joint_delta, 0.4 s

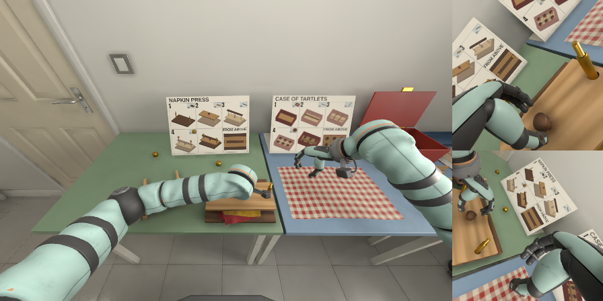R joints 36 61 -8 122 99 -102 48, 469 -253 201, 0 0 -100, 86 50 0, 32, tips 13 17 104, 20 62 105, 6 62 105. L joints 67 18 -63 100 63 -116 117, 479 -52 83, 2 0 -100, -100 5 -2, 43, tips 13 -11 104, 20 -67 105, 5 -66 105. Torso joints 239. Base. Head 0 34. Camera 151 -2 571, 74 0 -67, 0 -100 0

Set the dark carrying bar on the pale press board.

R499498498499497500499499t500500500i500500500m500500500 L523567563609672316646503t500502500i500498500m501498500 T501 B500500500 E500499
